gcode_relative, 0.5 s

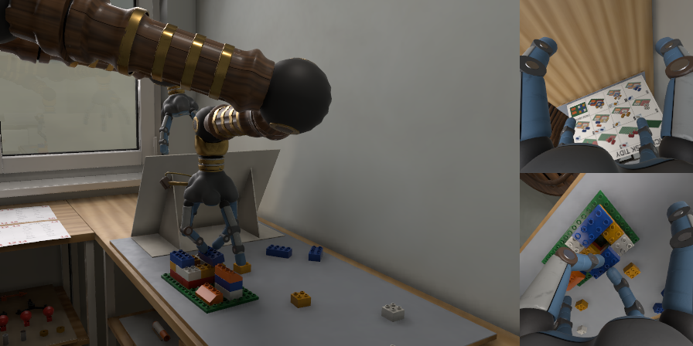R 525 -51 96, 0 0 -100, 100 8 0, 13, tips 0 -18 175, 124 0 173, 0 14 173, -124 0 173. L 725 556 253, 10 -23 -97, 92 38 0, 195, tips 0 110 179, 110 0 179, 0 -110 179, -110 0 179. Base. Camera 33 -1056 469, 52 84 -18, 85 -52 2

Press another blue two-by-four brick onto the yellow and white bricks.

T1 G91 G1 X-1.2 Y-1.9 Z4.5 A0.2 B-0.2 C-0.8 S39.9
T1 M100 (thumb) 0.0 -11.7 4.5
T1 M100 (index) 14.3 0.0 -10.9
T1 M100 (middle) 0.0 15.4 6.8
T1 M100 (ring) -11.2 0.0 -8.1
